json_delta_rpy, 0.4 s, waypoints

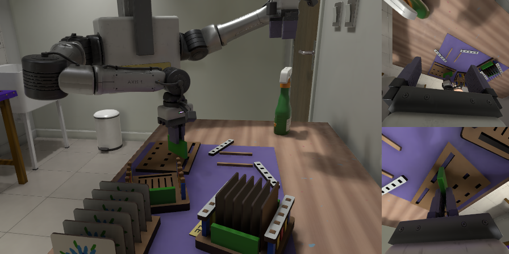R 426 -12 93, 0 0 -100, 23 -97 0, 8. L 450 340 378, 0 0 -100, 95 -31 0, 94. Base. Camera 1218 -311 413, -87 38 -32, 41 91 -3

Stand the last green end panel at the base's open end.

{"right": {"position": {"x": 37.8, "y": -43.0, "z": 3.0}, "rotation": {"roll": 0.3, "pitch": -0.3, "yaw": 24.9}, "grip": 0.00}, "left": {"position": {"x": 0.0, "y": -0.1, "z": 0.0}}, "base": {"forward": -0.1, "left": 0.1, "turn_left": 0.0}}
